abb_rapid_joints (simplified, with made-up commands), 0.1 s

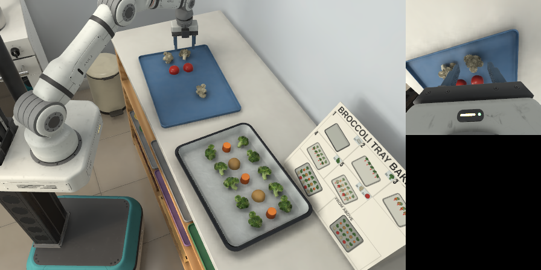R joints -55 59 58 0 63 -43, 467 582 63, 0 1 -100, 99 14 0, 66. Torso joints 534. Base. Camera 514 -705 1030, 3 63 -78, 100 0 4
MoveAbsJ [-55.0,58.7,58.1,0.1,62.8,-42.9], v10, fine, tool0;
g_MoveTo 66.2;
Set_torso [533.7];
Set_base [0.0,0.0,0.0];

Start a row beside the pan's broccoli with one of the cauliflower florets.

MoveAbsJ [-55.1,60.4,58.5,0.1,60.8,-42.8], v150, fine, tool0;
Set_base [-0.2,0.0,0.0];
